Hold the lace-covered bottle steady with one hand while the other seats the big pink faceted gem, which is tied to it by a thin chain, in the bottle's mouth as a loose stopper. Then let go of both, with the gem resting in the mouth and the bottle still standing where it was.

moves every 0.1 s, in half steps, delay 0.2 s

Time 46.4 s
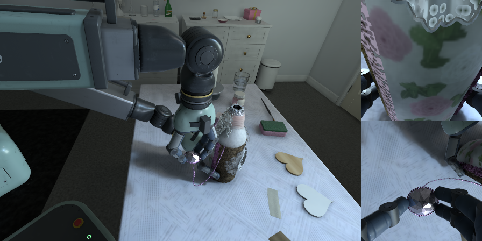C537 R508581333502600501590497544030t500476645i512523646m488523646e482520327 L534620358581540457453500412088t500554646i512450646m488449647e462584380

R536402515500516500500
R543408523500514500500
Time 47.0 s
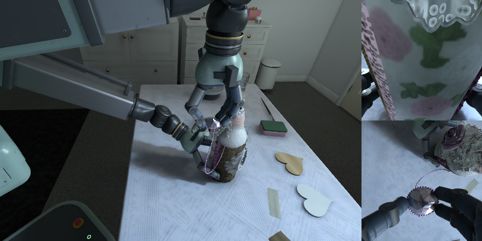C537 R519559339502600501594498534030t500476645i512523646m488523646e494502332 L534620358581540457453500412088t500554646i512450646m488449647e462584380

R566478554500508500500
R558486550
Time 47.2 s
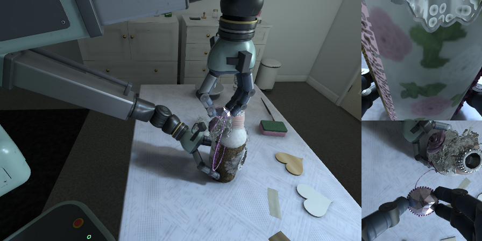C537 R523557341502600501595498532030t500476645i512523646m488523646e497500333 L534620358581540457453500412088t500554646i512450646m488449647e462584380

R551490544500506500500
R539494533
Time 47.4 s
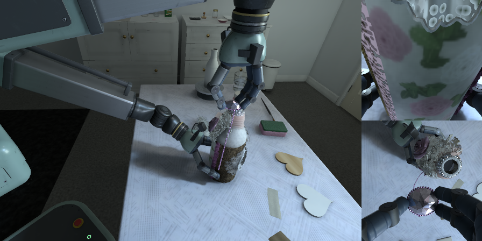C537 R530555347502600501595498530030t500476645i512523646m488523646e505498339 L534620358581540457453500412088t500554646i512450646m488449647e462584380

R527494525
R516496515
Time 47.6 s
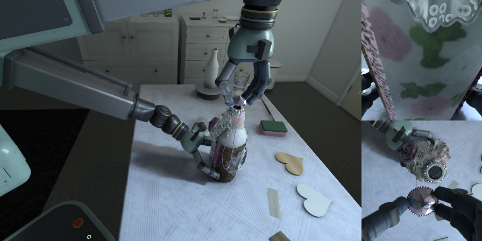C537 R534554350502600501596498529030t500476645i512523646m488523646e509497342 L534620358581540457453500412088t500554646i512450646m488449647e462584380

R506496506500500498500
hold
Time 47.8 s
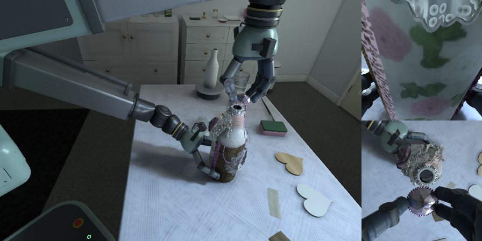C537 R536554351502600501596498528030t500476645i512523646m488523646e511497343 L534620358581540457453500412088t500554646i512450646m488449647e462584380

hold
hold
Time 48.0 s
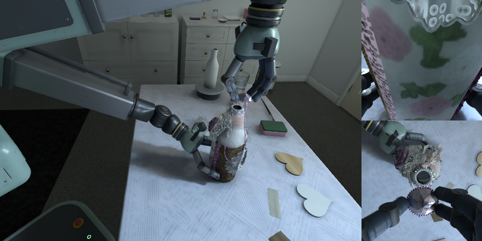C537 R536554352502600501596498528030t500476645i512523646m488523646e511497344 L534620358581540457453500412088t500554646i512450646m488449647e462584380

R500498502
hold
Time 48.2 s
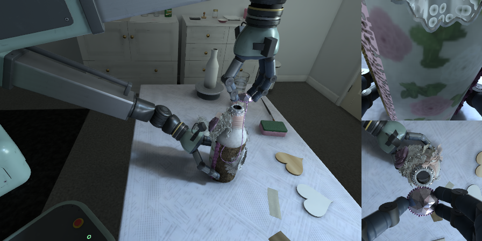C537 R536554351502600501596498528030t500476645i512523646m488523646e511497344 L534620358581540457453500412088t500554646i512450646m488449647e462584381

hold
hold
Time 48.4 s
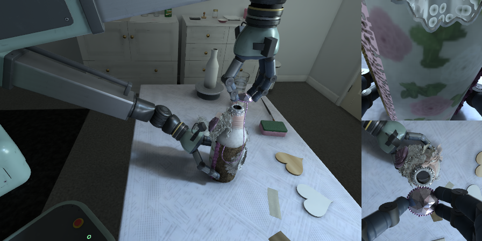C537 R536554352502600501596498528030t500476645i512523646m488523646e511497344 L534620358581540457453500412088t500554646i512450646m488449647e462584381

hold
hold
